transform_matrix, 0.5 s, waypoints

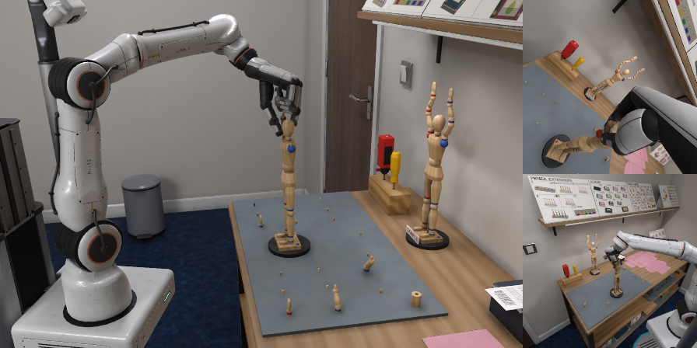R 472 340 346, 12 -27 -96, 98 18 7, 0, tips 21 53 177, 24 80 178, 9 64 89, -14 61 80, -31 59 72. Camera 626 -924 697, -16 92 -35, 99 16 -3
matrix: -0.156 0.980 0.123 0.472 0.945 0.184 -0.269 0.340 -0.286 0.074 -0.955 0.346; gripper: 0.000; thumb: 0.021 0.053 0.177; index: 0.024 0.080 0.178; middle: 0.009 0.064 0.089; ring: -0.014 0.061 0.080; little: -0.031 0.059 0.072

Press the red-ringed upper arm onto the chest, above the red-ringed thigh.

matrix: -0.156 0.980 0.122 0.472 0.945 0.184 -0.269 0.340 -0.287 0.073 -0.955 0.346; gripper: 0.009; thumb: 0.022 0.045 0.177; index: 0.023 0.088 0.178; middle: 0.009 0.063 0.095; ring: -0.014 0.059 0.084; little: -0.031 0.057 0.076
